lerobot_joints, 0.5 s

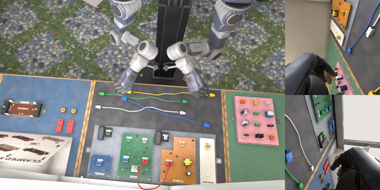R joints -51 -12 13 131 -55 -100 0, 336 -249 127, 2 -74 -67, 100 3 0, 26, tips 15 18 125, 15 75 126, 6 44 74, -10 40 66, -22 39 60. L joints -74 2 18 120 -67 -115 5, 321 162 128, -3 74 -67, -100 -3 0, 27, tips 15 -18 124, 15 -75 126, 6 -44 74, -10 -41 65, -22 -39 60. Torso joints 563. Base. Camera 764 -72 1092, -38 -5 -92, -9 100 -1
{"right_j1.pos": -51.1, "right_j2.pos": -12.1, "right_j3.pos": 12.5, "right_j4.pos": 131.3, "right_j5.pos": -55.4, "right_j6.pos": -100.0, "right_j7.pos": 0.2, "right_grip.pos": 27, "right_thumb_x.pos": 15.1, "right_thumb_y.pos": 18.3, "right_thumb_z.pos": 124.5, "right_index_x.pos": 15.5, "right_index_y.pos": 74.9, "right_index_z.pos": 125.6, "right_middle_x.pos": 6.3, "right_middle_y.pos": 43.6, "right_middle_z.pos": 74.2, "right_ring_x.pos": -9.7, "right_ring_y.pos": 40.4, "right_ring_z.pos": 66.1, "right_little_x.pos": -21.5, "right_little_y.pos": 38.9, "right_little_z.pos": 59.6, "left_j1.pos": -74.0, "left_j2.pos": 1.7, "left_j3.pos": 18.4, "left_j4.pos": 120.3, "left_j5.pos": -66.9, "left_j6.pos": -115.4, "left_j7.pos": 5.5, "left_grip.pos": 28, "left_thumb_x.pos": 15.5, "left_thumb_y.pos": -17.9, "left_thumb_z.pos": 123.9, "left_index_x.pos": 15.1, "left_index_y.pos": -75.4, "left_index_z.pos": 125.8, "left_middle_x.pos": 5.8, "left_middle_y.pos": -43.8, "left_middle_z.pos": 73.6, "left_ring_x.pos": -10.0, "left_ring_y.pos": -40.7, "left_ring_z.pos": 65.5, "left_little_x.pos": -21.6, "left_little_y.pos": -38.9, "left_little_z.pos": 59.5, "t1.pos": 562.9, "forward.pos": 0.0, "left.pos": 0.0, "turn_left.pos": 0.0}

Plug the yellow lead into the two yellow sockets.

{"right_j1.pos": -50.5, "right_j2.pos": -12.8, "right_j3.pos": 13.3, "right_j4.pos": 131.3, "right_j5.pos": -54.3, "right_j6.pos": -98.7, "right_j7.pos": 0.2, "right_grip.pos": 27, "right_thumb_x.pos": 15.2, "right_thumb_y.pos": 18.0, "right_thumb_z.pos": 124.5, "right_index_x.pos": 15.5, "right_index_y.pos": 74.8, "right_index_z.pos": 125.6, "right_middle_x.pos": 6.3, "right_middle_y.pos": 43.8, "right_middle_z.pos": 73.5, "right_ring_x.pos": -9.8, "right_ring_y.pos": 40.4, "right_ring_z.pos": 65.5, "right_little_x.pos": -21.1, "right_little_y.pos": 38.9, "right_little_z.pos": 58.8, "left_j1.pos": -74.0, "left_j2.pos": 2.9, "left_j3.pos": 18.4, "left_j4.pos": 119.0, "left_j5.pos": -67.4, "left_j6.pos": -115.3, "left_j7.pos": 5.2, "left_grip.pos": 27, "left_thumb_x.pos": 15.4, "left_thumb_y.pos": -18.1, "left_thumb_z.pos": 123.9, "left_index_x.pos": 14.9, "left_index_y.pos": -75.0, "left_index_z.pos": 125.7, "left_middle_x.pos": 5.8, "left_middle_y.pos": -44.0, "left_middle_z.pos": 73.9, "left_ring_x.pos": -10.0, "left_ring_y.pos": -40.7, "left_ring_z.pos": 64.9, "left_little_x.pos": -21.4, "left_little_y.pos": -38.9, "left_little_z.pos": 59.6, "t1.pos": 562.9, "forward.pos": -34.6, "left.pos": 58.3, "turn_left.pos": 0.0}
